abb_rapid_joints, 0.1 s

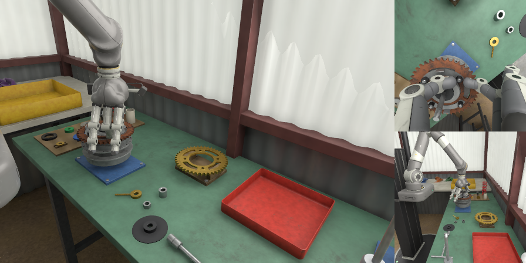R joints -65 23 -54 130 17 46 111, 438 113 880, 0 0 -100, -68 -73 0, 14, tips 0 -21 159, 30 106 172, 0 17 160, -30 109 169. Torso joints 704. Base. Camera 140 -581 1243, 61 66 -44, 75 -66 5
MoveAbsJ [-64.9,22.6,-53.7,130.3,17.2,45.9,111.0], vmax, fine, tool0;
g_MoveTo 13.9;
Set_thumb [0.0,-20.5,158.6];
Set_index [30.3,105.8,171.6];
Set_middle [0.0,16.7,160.4];
Set_ring [-30.3,108.7,169.2];
Set_torso [704.1];
Set_base [0.0,0.0,0.0];

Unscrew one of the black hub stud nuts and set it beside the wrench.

MoveAbsJ [-70.4,26.2,-60.5,130.3,22.5,48.5,131.4], vmax, fine, tool0;
g_MoveTo 14.2;
Set_thumb [0.0,-20.1,158.6];
Set_index [30.3,122.9,158.6];
Set_middle [0.0,17.6,160.4];
Set_ring [-30.3,122.7,159.2];
Set_base [0.2,0.0,0.0];
